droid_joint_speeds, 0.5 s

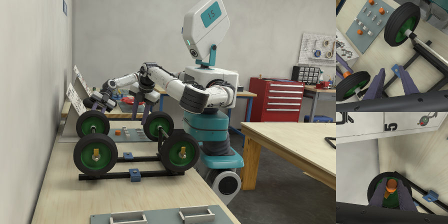R joints 90 36 -100 81 125 -35 -84, 609 -25 135, 28 74 -61, -86 -9 -51, 31. L joints 94 55 -78 122 103 -78 -55, 394 116 195, 10 -39 -91, -81 50 -30, 41. Torso joints 353. Base. Camera 507 1422 533, -18 -96 -22, -98 17 8

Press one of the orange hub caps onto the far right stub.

[0.04, -0.11, -0.08, -0.01, -0.01, 0.09, 0.10, 0.99, -0.01, 0.01, 0.00, 0.00, 0.00, 0.01, -0.02, 0.68, 0.001, 0.000, -0.001, -0.002]
